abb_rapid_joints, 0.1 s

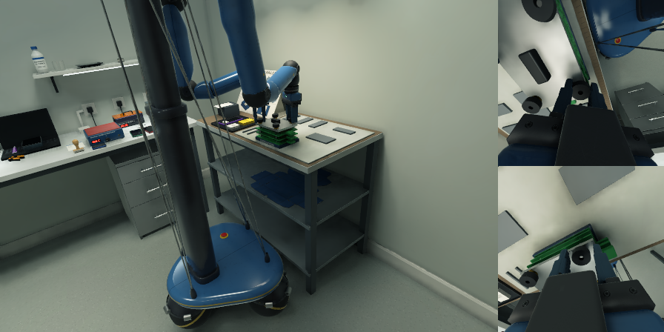R joints -24 7 96 0 -103 42, 445 -51 899, 0 0 -100, -31 -95 0, 43. L joints -29 -8 112 0 -104 -92, 345 68 898, 0 0 -100, -85 52 0, 30. Torso joints 778. Base. Camera -429 -992 1296, 49 76 -44, 81 -58 -10
T_ROB_R: MoveAbsJ [-24.3,7.4,95.6,0.1,-103.3,42.1], vmax, fine, tool0;
T_ROB_R: g_MoveTo 43.0;
T_ROB_L: MoveAbsJ [-29.0,-8.1,112.5,0.0,-104.3,-92.5], vmax, fine, tool0;
T_ROB_L: g_MoveTo 30.1;
Set_torso [778.0];
Set_base [0.0,0.0,0.0];

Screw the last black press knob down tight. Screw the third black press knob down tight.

T_ROB_L: MoveAbsJ [-29.0,-8.1,112.4,-0.1,-104.3,-92.9], vmax, fine, tool0;
T_ROB_L: g_MoveTo 41.1;
Set_base [0.0,0.2,0.0];
